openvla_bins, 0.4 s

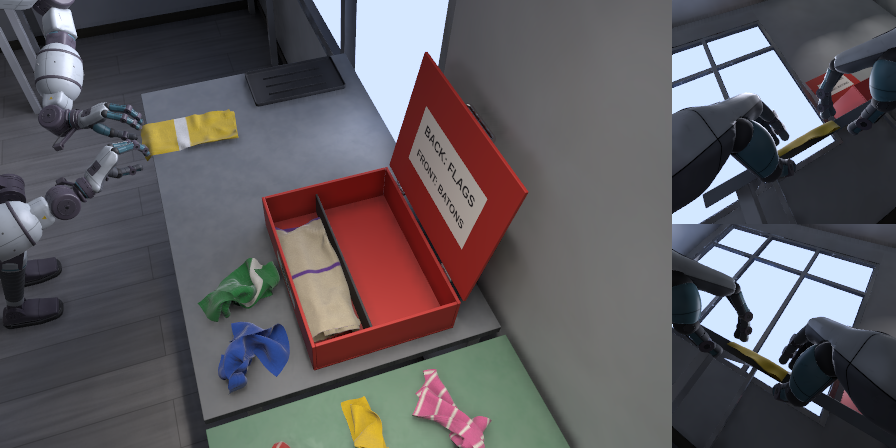R -594 -196 1768, 65 -14 74, 37 -80 -47, 38, tips 21 29 153, 30 87 155, 6 87 155. L -637 -295 1845, 87 34 36, -49 52 70, 38, tips 21 -29 153, 30 -87 155, 6 -87 155. Base. Camera 1254, 0 -63 -78

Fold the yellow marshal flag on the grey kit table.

144 117 137 128 128 128 82 128 128 128 128 128 128 128 128 128 149 129 127 128 128 128 82 128 128 128 128 128 128 128 128 128 128 128 128
